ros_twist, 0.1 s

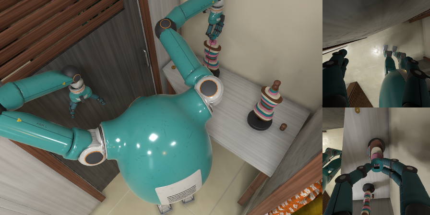R 411 -475 303, 1 1 -100, 41 -91 0, 21, tips 0 -19 144, 12 20 146, -12 19 146. L 267 245 277, 6 8 -100, 6 -100 -8, 126, tips 0 75 145, 12 -74 147, -12 -74 147. Base. Camera -437 67 1113, 55 -13 -82, -37 -92 -10

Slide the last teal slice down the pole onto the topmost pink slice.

right_twist: {linear: {x: -0.001, y: 0.000, z: -0.037}, angular: {x: 0.00, y: 0.00, z: 0.00}}
right_gripper: {position: 0.006}
right_thumb: {thumb_x: 0.000, thumb_y: 0.000, thumb_z: 0.000}
right_index: {index_x: 0.000, index_y: 0.000, index_z: 0.000}
right_middle: {middle_x: 0.000, middle_y: 0.000, middle_z: 0.000}
left_twist: {linear: {x: 0.000, y: 0.000, z: 0.000}, angular: {x: 0.00, y: 0.00, z: 0.00}}
left_gripper: {position: 0.126}
left_thumb: {thumb_x: 0.000, thumb_y: 0.000, thumb_z: 0.000}
left_index: {index_x: 0.000, index_y: 0.000, index_z: 0.000}
left_middle: {middle_x: 0.000, middle_y: 0.000, middle_z: 0.000}
cmd_vel: {linear: {x: 0.000, y: 0.000}, angular: {z: 0.00}}
